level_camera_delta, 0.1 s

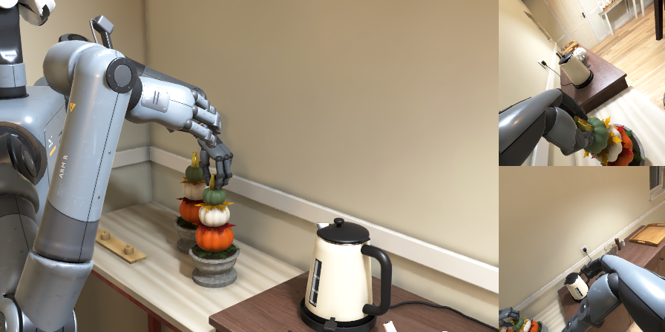R -113 210 943, 1 53 85, 99 10 -8, 96, tips 17 -13 122, 29 106 123, 6 107 125, -18 107 121. L -92 537 1588, -1 100 0, -74 -1 68, 17, tips 21 -30 123, 25 -66 124, 6 -62 124, -14 -43 56. Base. Camera 833, 0 29 96, 100 -1 0

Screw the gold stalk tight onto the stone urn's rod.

R499500500t500500500 L499500500501491500485t496481494i499511497m500507497r500500500 B500500500
